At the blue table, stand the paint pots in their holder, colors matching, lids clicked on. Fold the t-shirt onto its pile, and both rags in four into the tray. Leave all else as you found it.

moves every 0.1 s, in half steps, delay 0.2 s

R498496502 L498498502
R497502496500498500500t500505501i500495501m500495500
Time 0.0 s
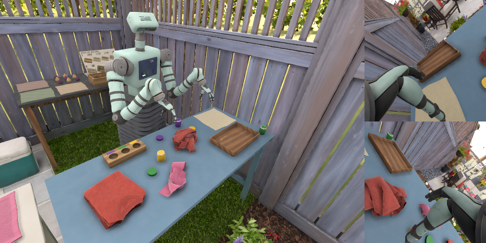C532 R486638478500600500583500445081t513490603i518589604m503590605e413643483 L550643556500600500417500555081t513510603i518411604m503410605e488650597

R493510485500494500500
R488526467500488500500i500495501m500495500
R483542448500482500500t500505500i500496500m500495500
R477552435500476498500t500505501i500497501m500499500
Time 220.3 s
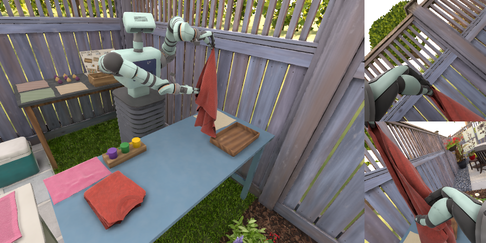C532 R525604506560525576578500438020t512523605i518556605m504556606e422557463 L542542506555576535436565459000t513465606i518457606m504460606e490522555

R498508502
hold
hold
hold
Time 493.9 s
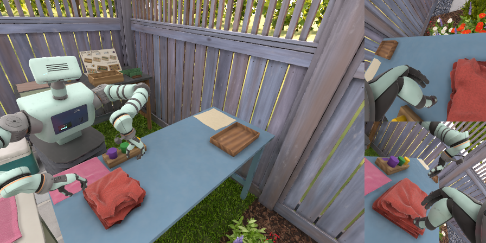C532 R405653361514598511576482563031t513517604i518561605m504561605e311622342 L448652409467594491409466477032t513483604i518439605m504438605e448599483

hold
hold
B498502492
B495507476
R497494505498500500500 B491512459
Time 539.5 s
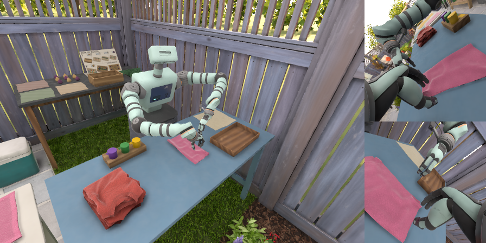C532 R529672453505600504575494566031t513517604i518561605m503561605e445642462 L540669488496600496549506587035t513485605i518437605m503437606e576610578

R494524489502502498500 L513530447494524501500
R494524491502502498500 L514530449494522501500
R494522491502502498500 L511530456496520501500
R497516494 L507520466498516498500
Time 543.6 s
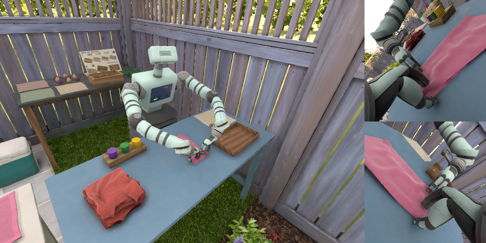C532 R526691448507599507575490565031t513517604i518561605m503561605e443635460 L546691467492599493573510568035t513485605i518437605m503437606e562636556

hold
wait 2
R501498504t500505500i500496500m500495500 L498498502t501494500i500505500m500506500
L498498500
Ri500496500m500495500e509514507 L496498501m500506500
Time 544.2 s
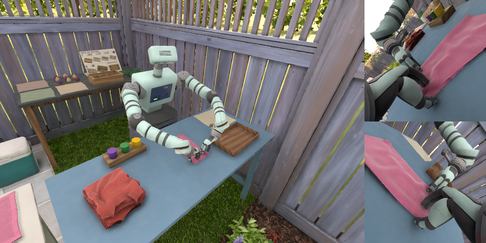C532 R526691448507600507575490565031t513518604i518561605m503561605e443635460 L546691467493599493573510568035t512484604i518437605m503437606e561637556

R501498504t500504500i500496500m500495500 L496498501t500495500i500505500m500506500
Rt500504500i500496500m500495500 L496498501t500496500m500506500
R499498504i500496500m500495500e509514507 L496498501t500496500i500505500m500506500
R501498504t500504500i500496500m500495500e509518507 L496498499t500495500i500505500m500506500
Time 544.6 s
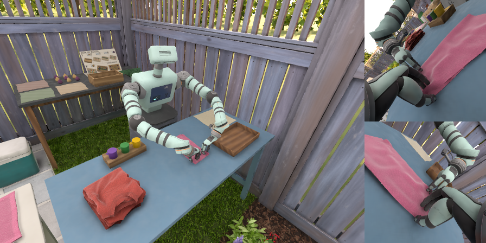C532 R526691448507600507575490565020t513522604i518556605m504555605e443637460 L545691467493599493573510568022t513479605i518443605m503444606e561637555

R501498504t500504500i500496500m500495500e509512507 Lt500495500i500505500m500506500
Rt500504500i500495500m500495500 L496498501t500495500i500505500m500506500
R501498506t500505500i500495500m500494500 L494498501t500494500i500505500m500507499
Rt500505500i500495500m500494499 Lt500494500i500505500m500507499
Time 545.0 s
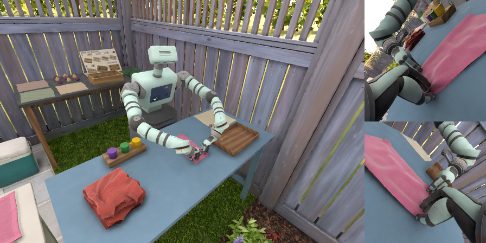C532 R526691448507599507575490565011t513526604i518551605m504549606e443639461 L545691466493599493573510568012t513474605i518449605m503451606e560637555

Rt500505500i500495500m500493499 L498498502t500494500i500505500m500507499
Rt500506500i500495500m500498499 Lt500493500i500506500m501502499
Rt500506500i500494500 Lt500492499i500506499
Rt500507500i500494499 Lt500491499i500507498
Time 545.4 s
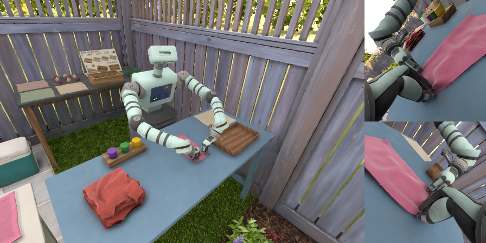C532 R527691449507599507575490565003t513530605i518546606m503546607e443639461 L544691466492599493573510568003t513470605i518454606m503455607e560637554

Rt500508499i499493498 L498500502t500491498i499505499m500505498
Rt500508499i499497499m500497499 Lt502483493i498510496m500508496
Rt501514495i499492497m500493497 Lt503474488i497516493m501512495
Rt502523490i498486493m501489495 Lt504470486i498518491m501513494
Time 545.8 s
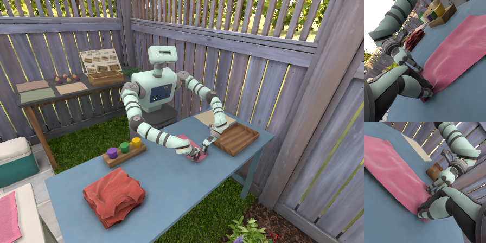C532 R527691449507599507575490565000t513533606i518541605m503548606e443639461 L544691466492599493573510568000t512468606i518457606m503454606e560637554

Rt503530486i497482490m501486494
Lt505472487i497515492
Rt506526488i497486492
Rt506523489
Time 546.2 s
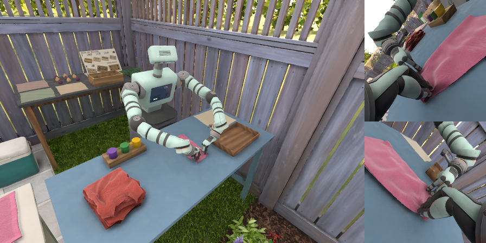C532 R527691449508599507575490565000t509540604i518536603m502548607e444639461 L544691465492599493573511568000t510466605i518460605m502455606e560637554

hold
R496498503 L501496504i497514493
R496494503498500498500 L501492504498500498500
R496486503 L499484506
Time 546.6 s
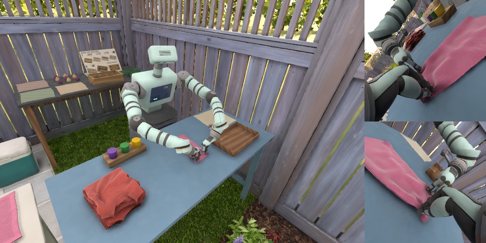C532 R527691449508599507575490565000t510544603i518535603m500548607e444639461 L544691466492599493573511568000t509465605i519461604m502455606e560637554

R495478505495500497500 L495476509495500497500t506473488e511484506
R493472507495500495500 L493472509495500495500
R491470510495500495500 L493470509495500495500i497515492m502512494
R493472509495500497500 L493472507495500497500
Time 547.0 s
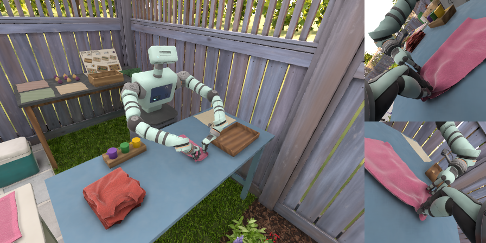C532 R526688449510599504575490565000t510544603i518536603m501545607e441638460 L544688466495599490573511568000t509465605i518461605m502456606e562635556

R495472507497500496500 L495474507495500497500t507473488
R495478507497500496500 L497478507
R497486505 L497486507498500498500
R499492504 L497492505
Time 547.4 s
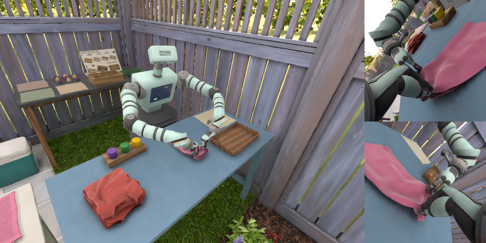C532 R525683450513599502575489566000t511544603i518536603m501544606e436635458 L543683467498599487573511567000t509464605i518461604m502456607e565631559

hold
R498496502
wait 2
R497492505498500498500 L497492507500500498500
R493486507 L495486509498500498500
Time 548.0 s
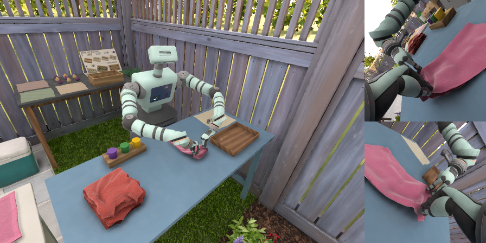C532 R525682451513599501575489566000t511544603i518536603m501544606e435635458 L542682467498599486573511567000t509464605i518461604m502456607e566630559

R490478512495500497500 L492478512495500497500t507473488
R486472514495500495500 L487472516495500495500
R485468517495500495500 L485466519495500495500
R485466519493500495500 L485466519493500493500
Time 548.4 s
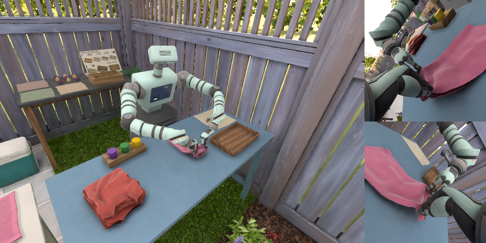C532 R524679452515599499574490566000t510544603i518536603m501544606e433633457 L542679468500599485574511567000t509464605i518461604m502456607e568628561

R483468519493500493500 L483468519493500493500
R481470519493500493500 L483470521493500495500t507473487e510472512
R479472522493498493500 L482472523493500493500
R478474524493498493500e471482497 L478474526493500493500
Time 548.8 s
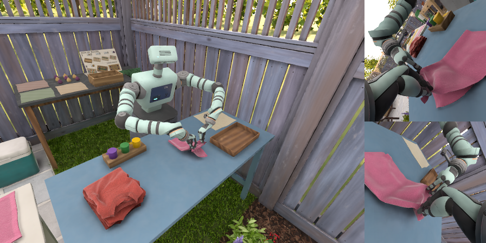C532 R521673455519598494574489566000t510544603i518536603m501544606e426630455 L538673472505598480574510567000t509464605i518461604m502455607e571622565

R478476526493500493500 L476476526492500491500
R476480528491500493500 L476480528492500491500m503513494
R474484529491500493500 L474484529492500491500
R474486529491500493500 L474486529492500491500
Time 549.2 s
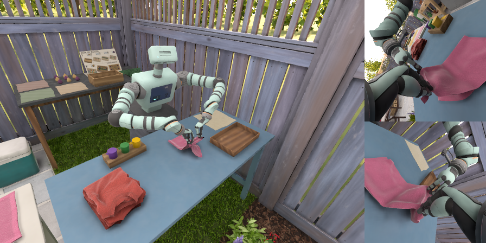C532 R517668460525596488573489567000t510545603i518536603m501544606e418626454 L534668477510596474574510566000t509464605i518461605m502455607e573614569

R474488529491500493500 L474488529492500491500t507473488
R473492531490500491500 L473492531492500491500
R473496531490500491500 L473498531494500491500
R474500529491500493500 L473502531494500491500i497515492
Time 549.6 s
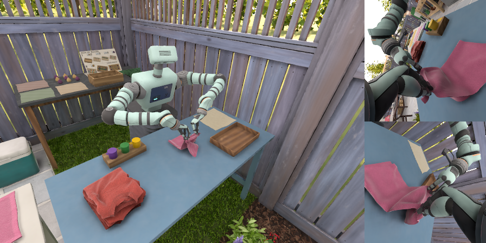C532 R511665465530594481573491568000t510545603i518536603m501544606e410623455 L529665482517593468575509566000t509463605i518461604m501456607e574608573

R474506529493500495500 L472506529492500491500t507473488
R474510529493500493500 L474510529492500491500
R476510528491502493500 L476512528495498493500
R478510526491502495500 L478510526495498493500t507472487i497516491m504514493
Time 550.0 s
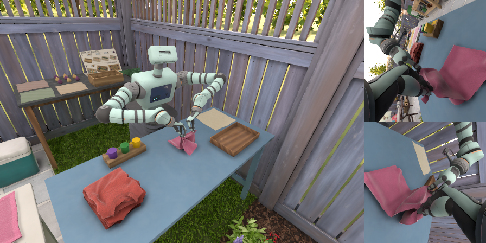C532 R506666471535590474572491568000t510545603i518536603m501544606e403622456 L523666488523590463575507565000t509463605i518461604m501456607e575608575

R483506519495500497500 L483506519495500495500
R490504514497500496500 L488504512495500497500
R495500507498500498500 Li497515492
L499498504
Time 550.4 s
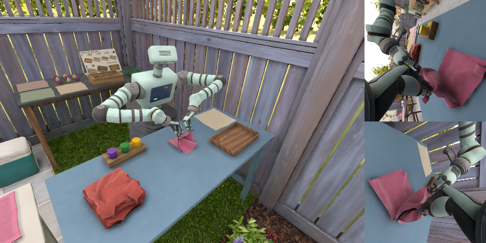C532 R501668476538587469573492568000t510545603i518536603m501544606e398623457 L519668493528587459575506566000t509463605i518462604m501456607e576613575

hold
hold
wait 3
L500498502
hold
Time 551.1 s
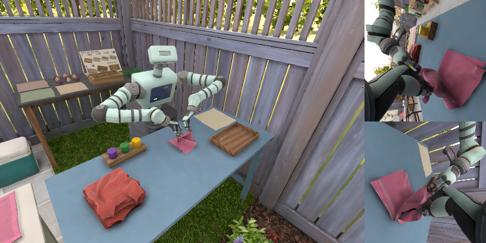C532 R501668476539586468573492568000t510545603i518536603m501544606e397623457 L518669493529586459575506566000t509463605i518462604m502456607e576614575

hold
R497500507 L499500504500500498500
R495504509498500498500 L495504509497500496500
R492510512495500497500 L492510513495500497500
R490514516495500495500 L490514516495500497500
R489516518495500495500 L489516518495500495500
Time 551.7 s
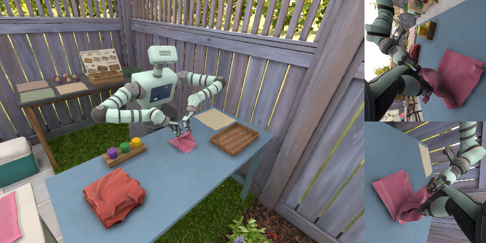C532 R500669477540586467573492568000t510545603i518536603m501544606e397623457 L518670494530585458575506566000t509463605i518462604m502456607e576615575

R489516520493500495500 L489518518495500493500
R489518518493500495500 L489518518495500495500
R487518518495500495500 L489518518493500495500e500524502
R489518518495500495500 L491520518493500495500
